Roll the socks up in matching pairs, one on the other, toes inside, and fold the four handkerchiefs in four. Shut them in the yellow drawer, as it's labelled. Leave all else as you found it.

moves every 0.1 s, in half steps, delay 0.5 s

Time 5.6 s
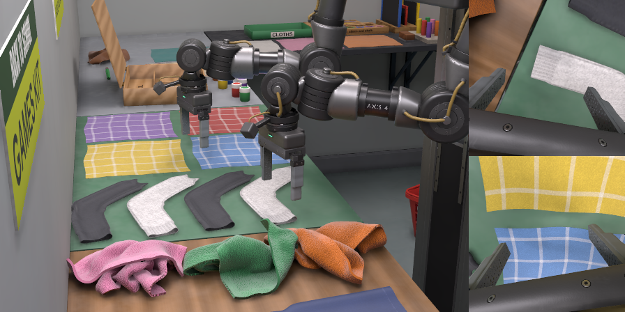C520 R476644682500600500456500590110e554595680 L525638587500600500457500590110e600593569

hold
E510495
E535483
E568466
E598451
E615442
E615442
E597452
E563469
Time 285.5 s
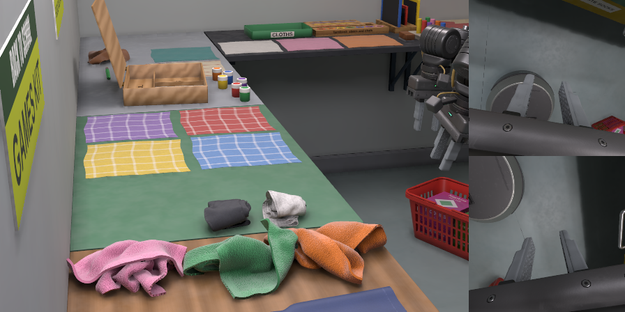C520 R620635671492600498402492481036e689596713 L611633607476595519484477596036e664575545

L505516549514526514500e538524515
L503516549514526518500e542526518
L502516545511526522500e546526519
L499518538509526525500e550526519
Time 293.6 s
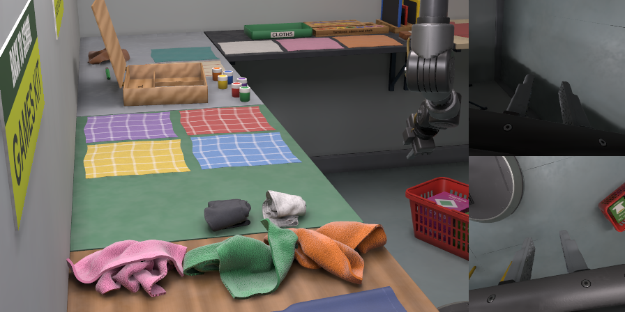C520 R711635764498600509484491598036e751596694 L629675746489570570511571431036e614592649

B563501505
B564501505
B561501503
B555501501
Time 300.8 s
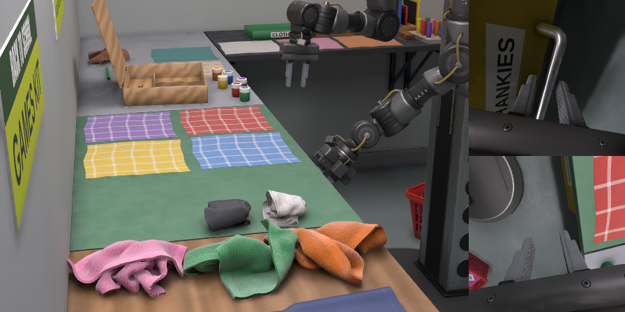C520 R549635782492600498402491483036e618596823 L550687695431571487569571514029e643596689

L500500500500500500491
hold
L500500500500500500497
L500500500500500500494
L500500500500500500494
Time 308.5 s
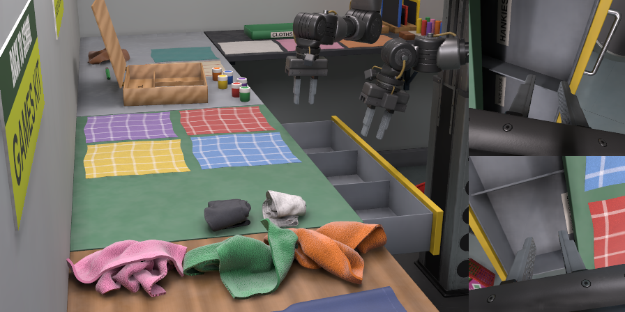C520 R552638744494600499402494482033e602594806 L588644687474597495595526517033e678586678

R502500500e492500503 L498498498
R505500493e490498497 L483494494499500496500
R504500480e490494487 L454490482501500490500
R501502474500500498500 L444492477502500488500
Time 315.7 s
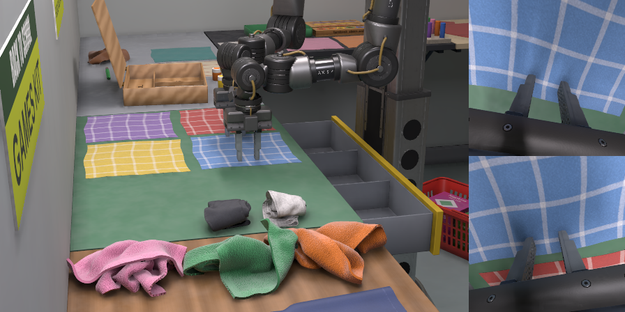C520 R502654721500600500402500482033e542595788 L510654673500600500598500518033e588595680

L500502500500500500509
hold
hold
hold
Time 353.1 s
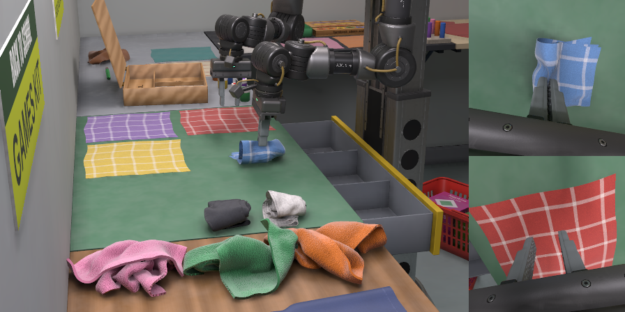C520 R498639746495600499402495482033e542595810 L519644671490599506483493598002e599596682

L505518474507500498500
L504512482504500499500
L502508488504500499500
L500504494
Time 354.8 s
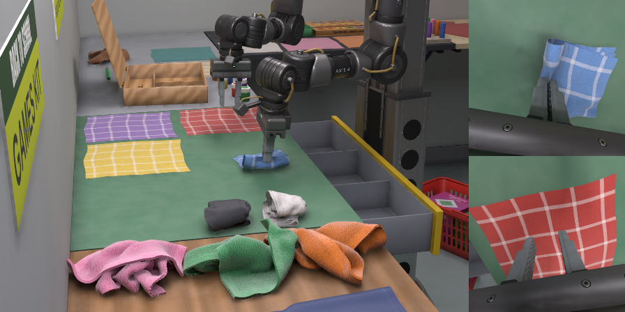C520 R498639746495600499402495482033e543595810 L521648659490599509483490598002e595595688

L507460509489500502500e494482428
L513464511494500506500e502484446
L520466516496500505500e509486457
L525464519496500505500
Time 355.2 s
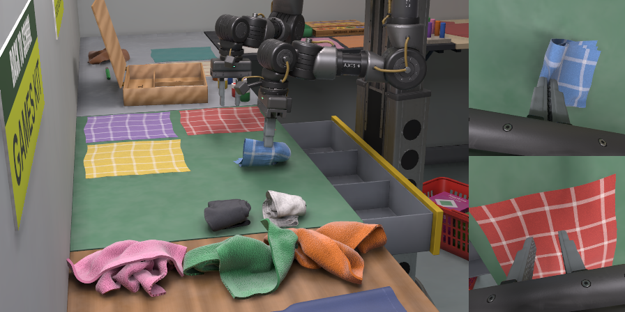C520 R498639746495600499402495482033e543595810 L522639660490599493483505598002e603595668

L533466520496502505500
L538472520496502505500
L538478518497500503500
L540486518497500503500
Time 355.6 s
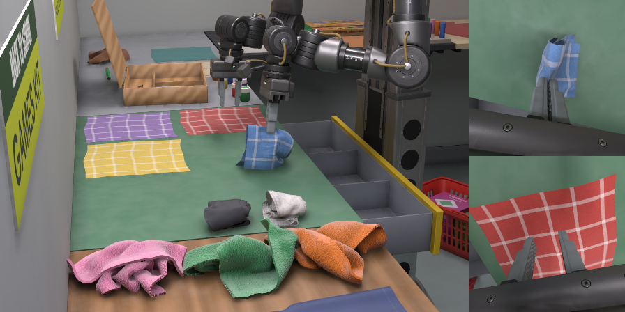C520 R498639746495600499402495482033e543595810 L524630663487598484483514598002e603590649

L543494515498500499500
L548498515
L552500514502500494500
L558504516502500494500
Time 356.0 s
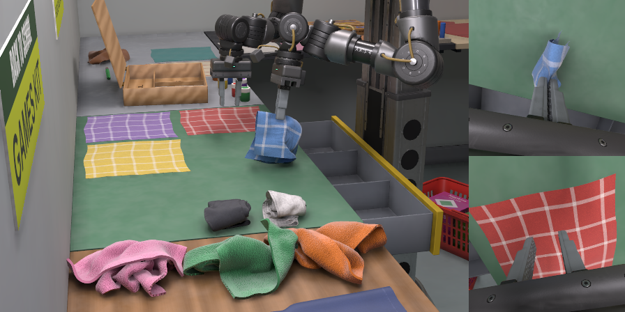C520 R498639746495600499402495482033e543595810 L530625666484597481483516597002e606587643

L562506516502498494500
L566506517499498496500
L567506515499498496500
L567506515502500494500
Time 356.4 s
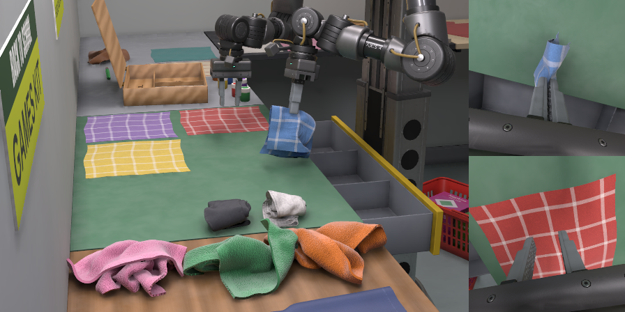C520 R498639746495600499402495482033e543595810 L540623670484597480483517597002e612584637

L563508514502500494500
L560508515502500494500
L553510512500498494500e520486486
L545510512
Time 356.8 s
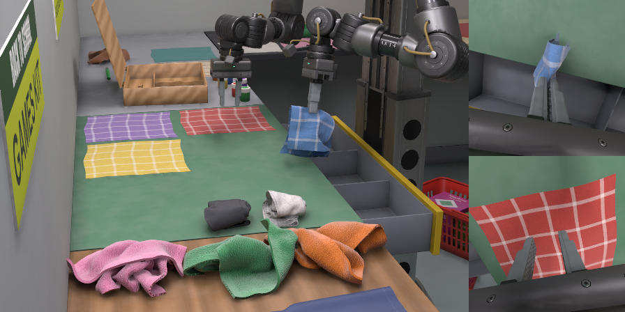C520 R498639746495600499402495482033e543595810 L553624673487597480483518597002e619580633

L534510506500500494500
L526512505502500494500
L518520504504498495500
L511528504506498496500
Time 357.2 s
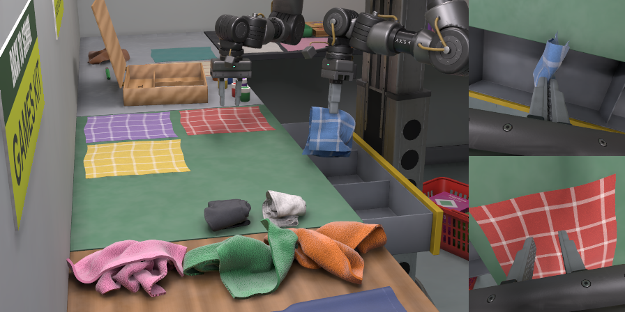C520 R498639746495600499402495482033e543595810 L564625676490598481483517597002e624578631

L508538501508500496500
L506546502508500496500
L504552501508500496500
L504556501508498494500
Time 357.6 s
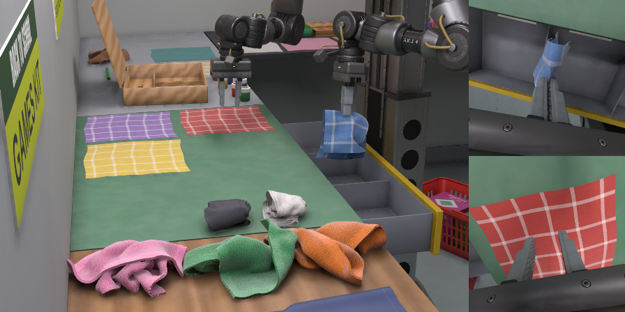C520 R498639746495600499402495482033e543595810 L572627677494598482483517597002e627576630

L504554499508498496500
L504548501505500498500
L502536501503500499500
L501524498503500499500
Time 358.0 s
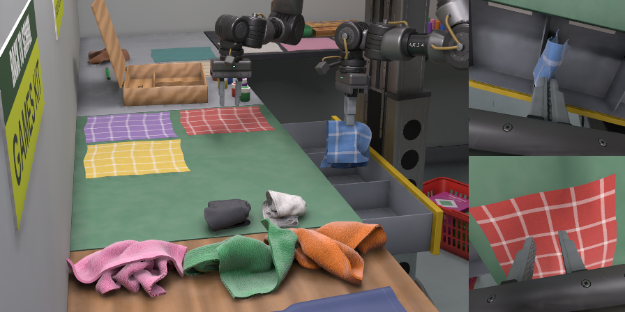C520 R498639746495600499402495482033e543595810 L574636678498599487483512598002e633576634

L501512498
hold
hold
hold
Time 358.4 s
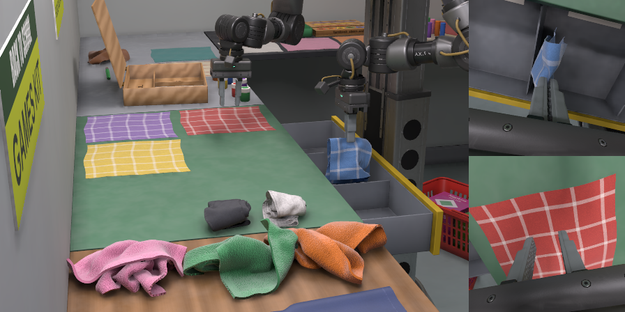C520 R498639746495600499402495482033e543595810 L575645678501600492483508598002e640579646

L500500500
hold
hold
hold
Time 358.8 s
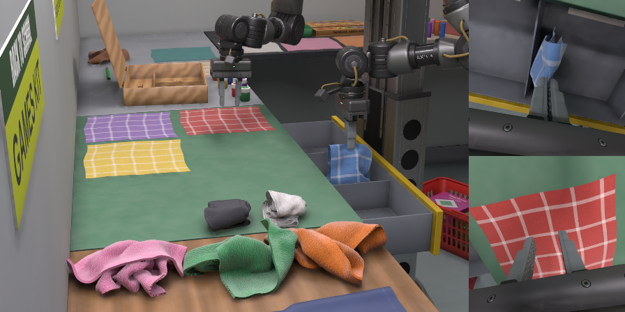C520 R498639746495600499402495482033e543595810 L575649678501600493483507598002e642580652

hold
hold
L499506504
L500514506
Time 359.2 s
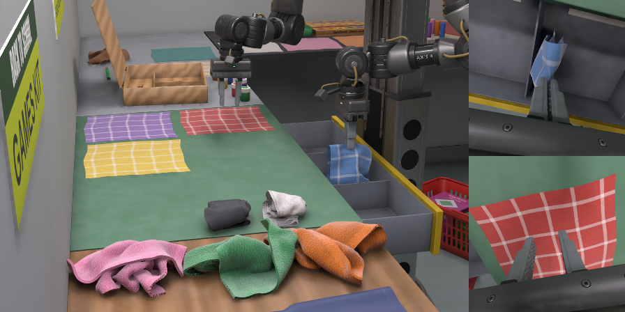C520 R498639746495600499402495482033e543595810 L575649678501600493483507598002e643580652

L499526510
L497534514
L496536518
L497536520
L496534524
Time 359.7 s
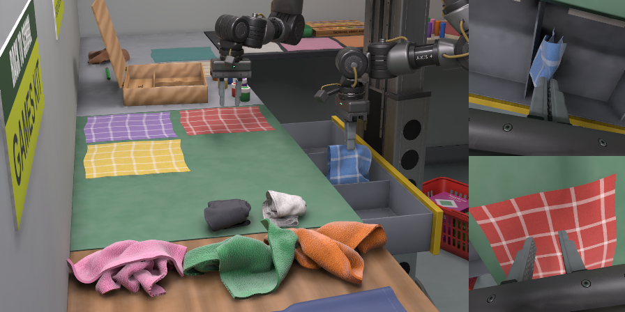C520 R498639746495600499402495482033e543595810 L575650678501600493483507598002e643580653

L495532526
L496530530
L494530534498500499500
L494528534
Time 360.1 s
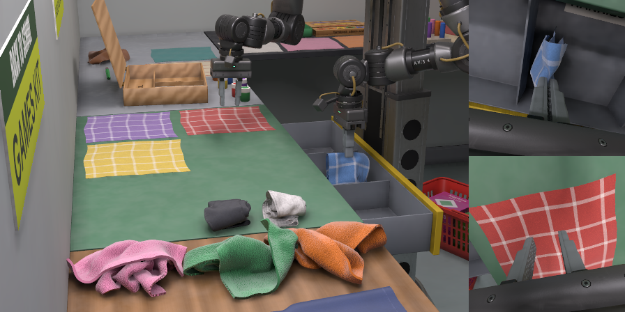C520 R498639746495600499402495482033e543595810 L574657682501600493483507598002e642583659

L494528534498500499500
L494528534
L494528534498500499500
L496528535
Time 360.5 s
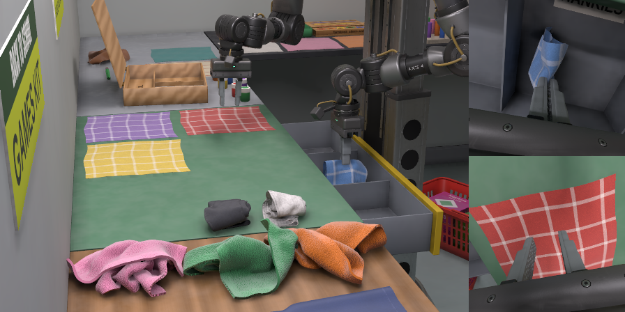C520 R498639746495600499402495482033e543595810 L573664688501600493483508598002e637586661

L494528534
L495528532
L495526532498498499500
L496524530
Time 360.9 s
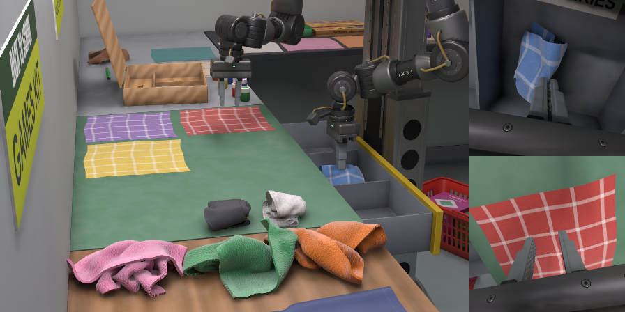C520 R498639746495600499402495482033e543595810 L572669694502600491483509598002e632588662

L494524530
L494524528
L494522528
L496520528
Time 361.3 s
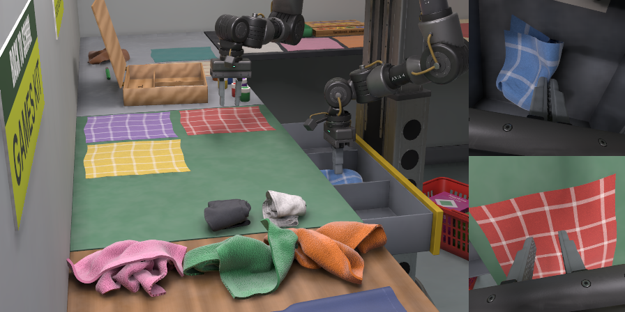C520 R498639746495600499402495482033e543595810 L571675701502600491483510598002e628590668

L495518526
L497514520
L497510514
hold
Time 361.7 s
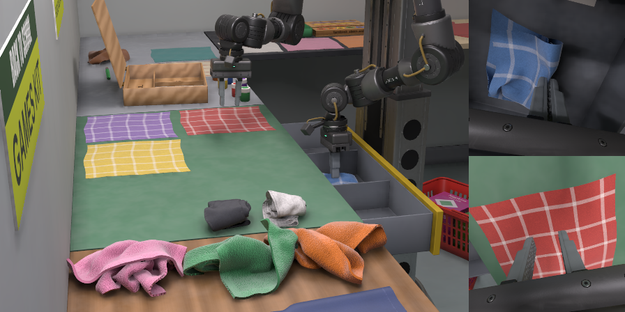C520 R498639746495600499402495482033e543595810 L570681707502599490482510598002e624592675

hold
hold
L502504501
L502506501500500500510
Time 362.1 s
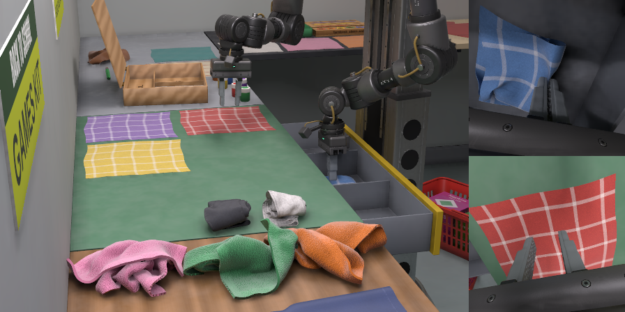C520 R498639746495600499402495482033e543595810 L569684711502599490482510598002e622593678

L500504500500500500507
L499502502500500500514
hold
L499500504499500502515
L499498504
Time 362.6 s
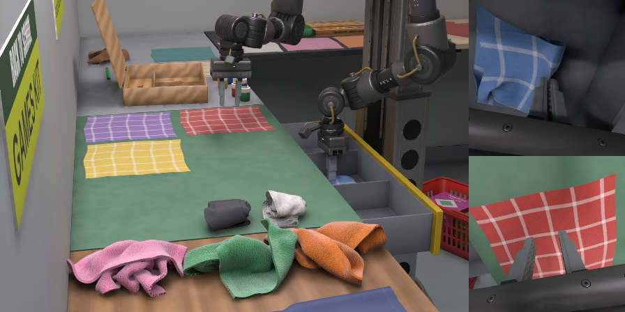C520 R498639746495600499402495482033e543595810 L569684712502599490482510598002e621593680

L499498502500500500500
L500494500
L500488500502500501500
L500480500
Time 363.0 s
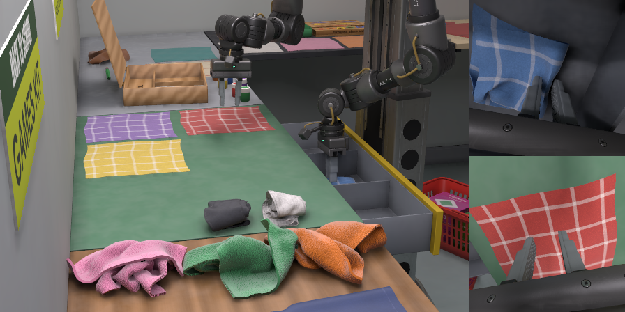C520 R498639746495600499402495482033e543595810 L569685712502599490482510598016e621593680

L503474499504500499500
L501470498504500499500
L501470496504500499500
L499470496504500501500
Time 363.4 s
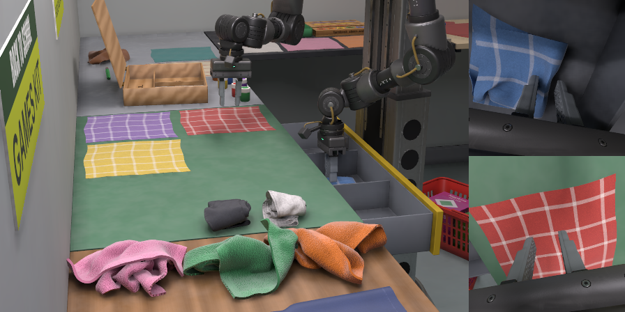C520 R498639746495600499402495482033e543595810 L568684713502599490482510598024e621593680

L501472496504500501503
L503474491504500501500
L507478481504500501500
L509478469504500501500
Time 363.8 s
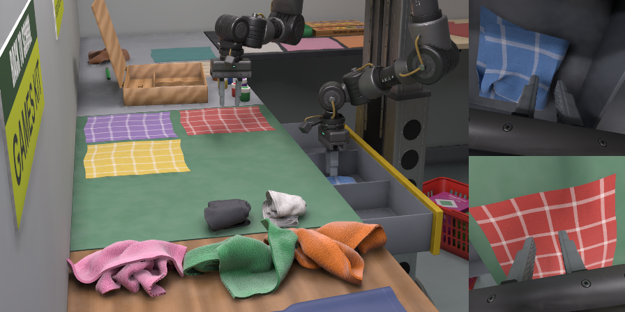C520 R498639746495600499402495482033e543595810 L569678712502600493482508598024e623593676

L513478458504500501500
L517478453504500499500
L517480451
L517482453502500501503
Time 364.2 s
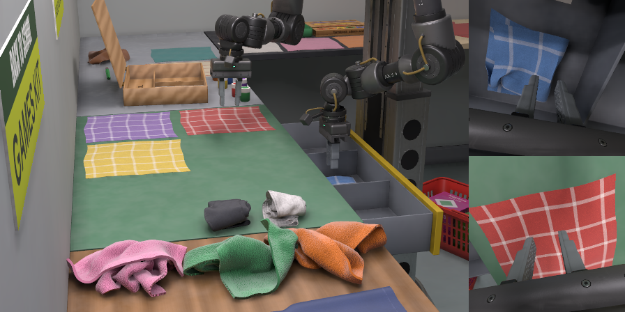C520 R498639746495600499402495482033e543595810 L569673711501600495482505598026e625592673

L514486456502500501500
L512490466502500501500
L508492477
L504496489
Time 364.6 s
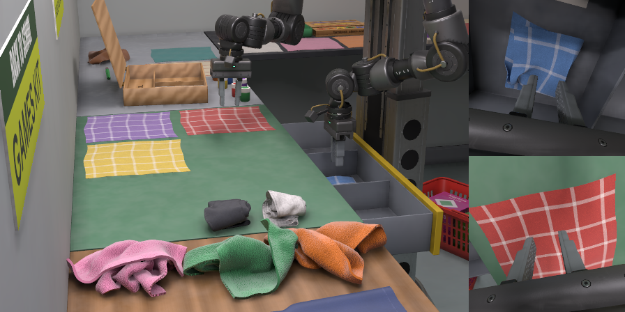C520 R498639746495600499402495482033e543595810 L571669704501600498482502598027e633589670

hold
hold
hold
L503504499
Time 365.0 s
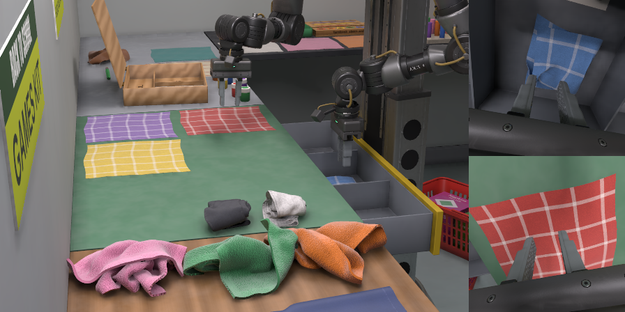C520 R498639746495600499402495482033e543595810 L575666695500600500482500598030e643585672

L505508498501500498500
L508514496
L510518497501500496503
L513524494502500494500
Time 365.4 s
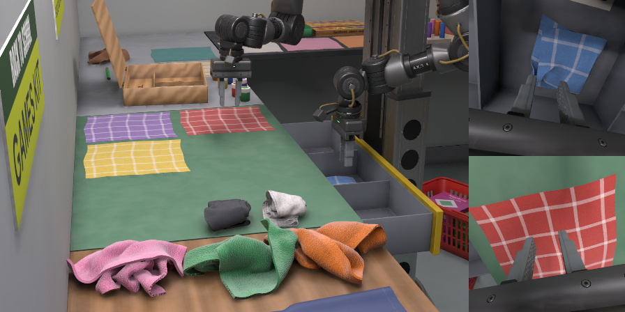C520 R498639746495600499402495482033e543595810 L575665693500600500482500598030e644584672

L513526492500500494500
L515526493500500494500
L515526495502500494500
L515526495502500494500
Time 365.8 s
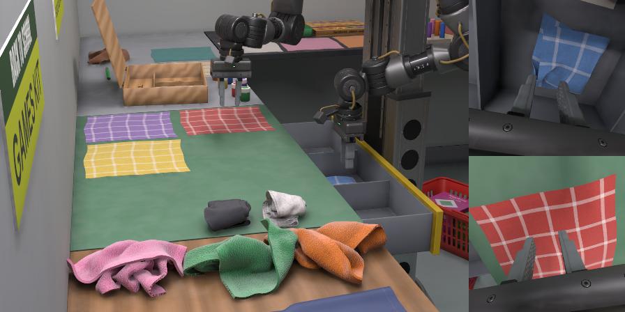C520 R498639746495600499402495482033e543595810 L576667693501600500482500598030e645584676

L513522494
L508516494499500497500
L505510498
L501506498501500498500
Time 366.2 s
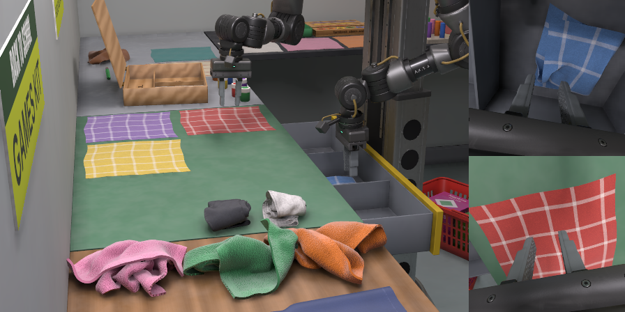C520 R498639746495600499402495482033e543595810 L578672692505600501482500598033e645584679

hold
hold
hold
L504502501501500498500
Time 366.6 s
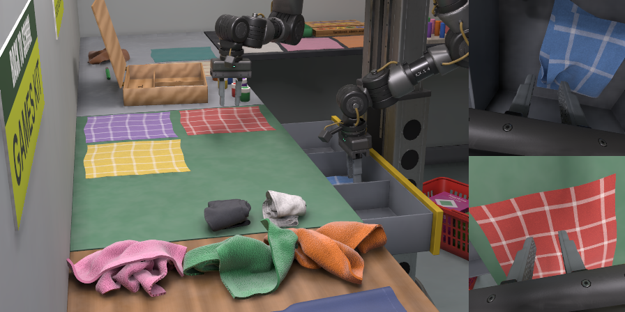C520 R498639746495600499402495482033e543595810 L581676691508600502482500598033e645584683

L508506501501500496496
L510512501499500496500
L509514503499500496500
L508514503
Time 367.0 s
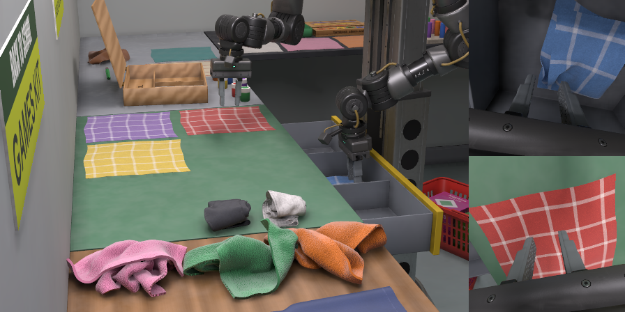C520 R498639746495600499402495482033e543595810 L581677690509600502482500598033e644585683

L506514502
L504516501
L502516501
L502512501
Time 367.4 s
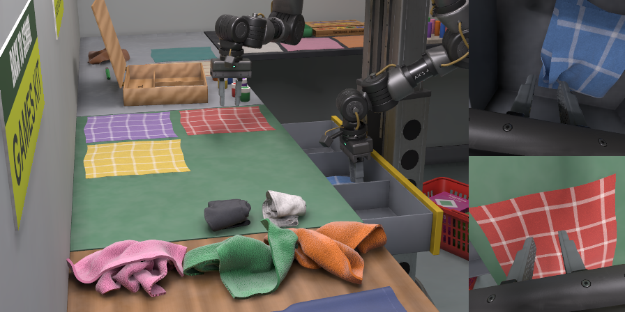C520 R498639746495600499402495482033e543595810 L583679691511599502482500598029e644585684

L501508498
L501504498
hold
hold
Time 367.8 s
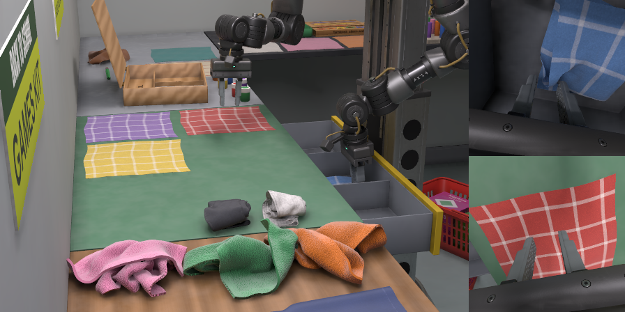C520 R498639746495600499402495482033e543595810 L584682691512599502482500598029e643585684

L500500500500500500492
hold
hold
hold
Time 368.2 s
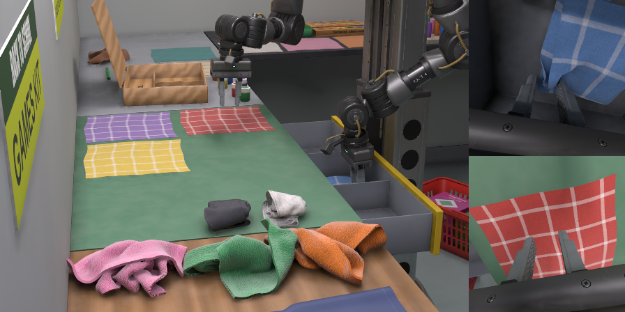C520 R498639746495600499402495482033e543595810 L584683691512599502482500598029e642586685

L500500500500500500491
hold
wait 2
L500500500500500500496
hold
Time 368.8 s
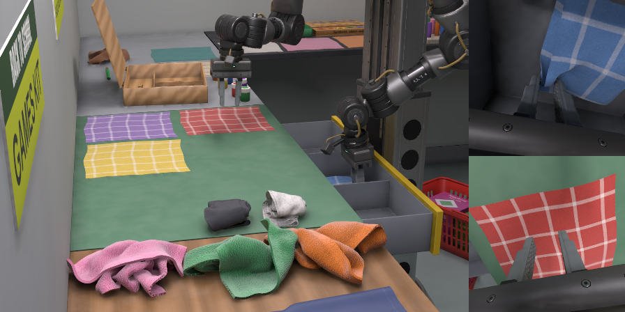C520 R498639746495600499402495482033e543595810 L584683691512599502482500598021e642586685

hold
hold
L499500502500500500495
hold
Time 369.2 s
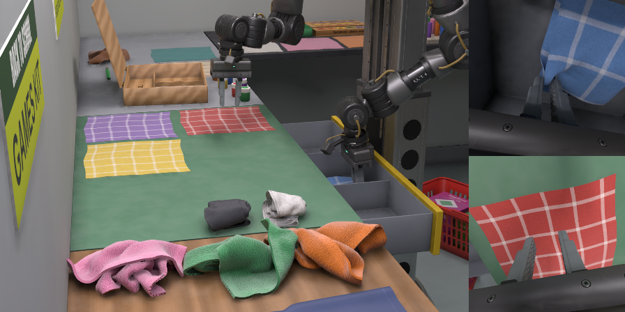C520 R498639746495600499402495482033e543595810 L584684691512599502482500598006e642586685

L500500500
hold
hold
hold
hold
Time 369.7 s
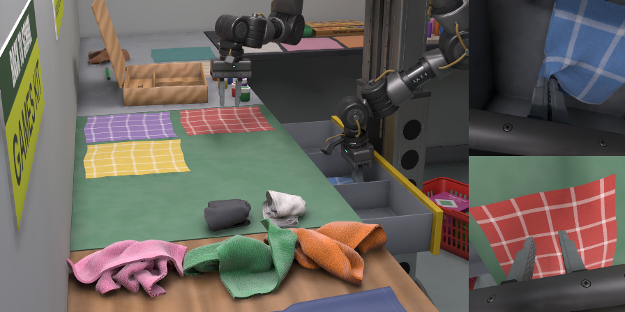C520 R498639746495600499402495482033e543595810 L584684691512599502482500598002e642586685

hold
L503498499
L505496498
L508494494
L511492493
L511492493
L511494493
L511498493
L511500493
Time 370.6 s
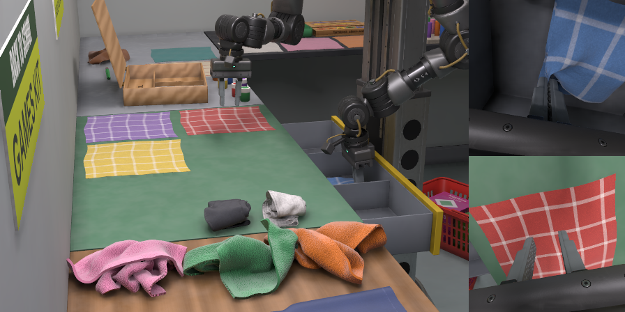C520 R498639746495600499402495482033e543595810 L585683691512599502482500598002e642585685

L509502493
L510502491
L509504493
L508502494
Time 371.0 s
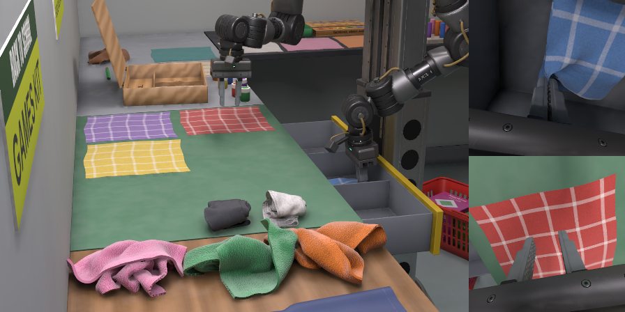C520 R498639746495600499402495482033e543595810 L587682689512599502482500598002e645584684

L506502496
L506502496
hold
hold
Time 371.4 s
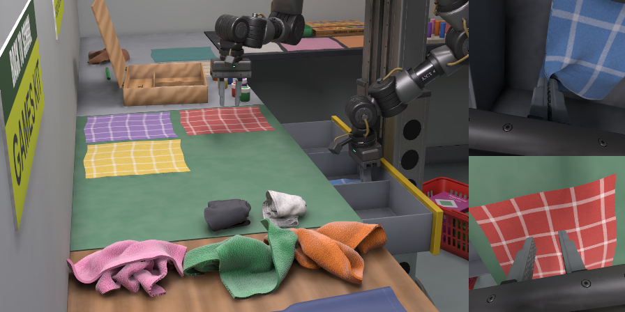C520 R498639746495600499402495482033e543595810 L589682688512599502482500598002e646583685

hold
L497496501
L496490501
L493484502
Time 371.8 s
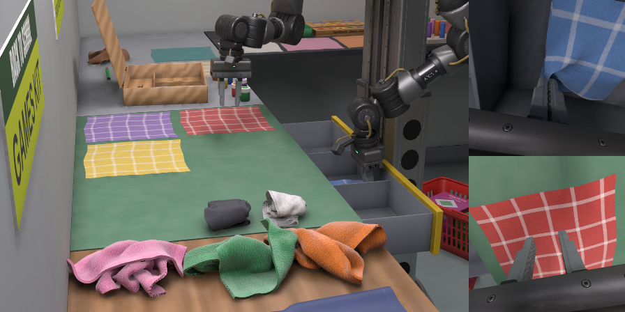C520 R498639746495600499402495482033e543595810 L590683687512599502482500598002e647583685

L490480503
L489480502
L489480502
L489480502
L489478502
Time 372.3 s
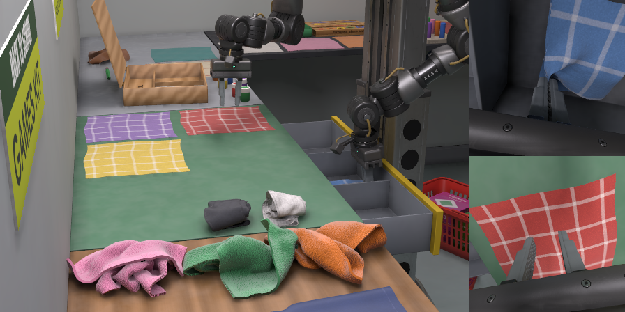C520 R498639746495600499402495482033e543595810 L589681687512599502482500598002e647583685

L489478502
L489478502
L489480500
L489482500
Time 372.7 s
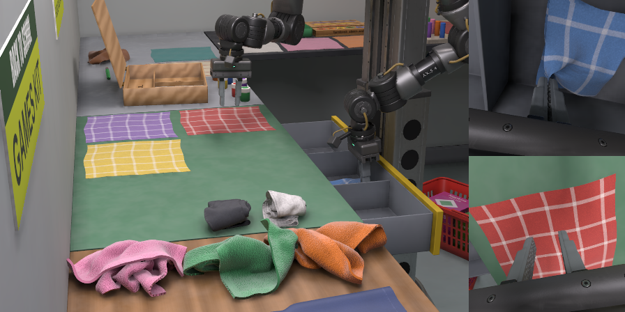C520 R498639746495600499402495482033e543595810 L587677687512599502482500598002e647583684

L491486501
L493490502
hold
hold
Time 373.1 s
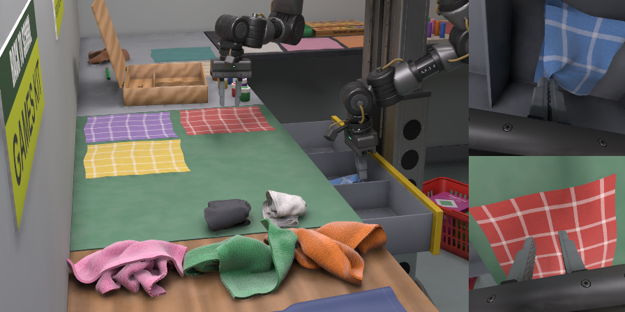C520 R498639746495600499402495482033e543595810 L585673688512599502482500598002e648583683

hold
hold
hold
Le500500481
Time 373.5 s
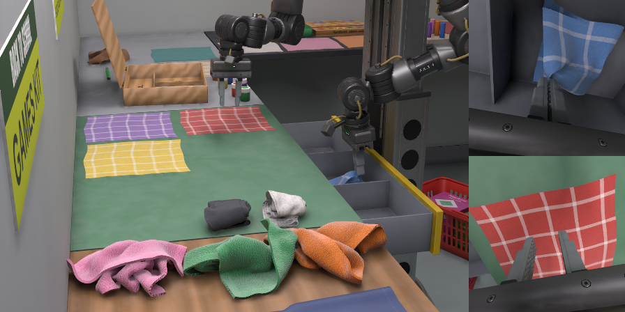C520 R498639746495600499402495482033e543595810 L583670688512599502482500598002e647583682

Le498502465
Le495502460
Le491502465
Le487504466
Le483504464
Le479506463
L503502499503500499500e483504475
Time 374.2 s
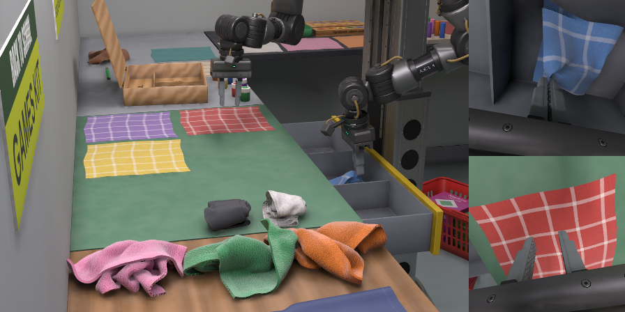C520 R498639746495600499402495482033e543595810 L583670688512599502482501598002e647583676

L503504497506500500500
L506508494510500501500
L511510493515500501500e509500529
L514512490516500502500e503502527
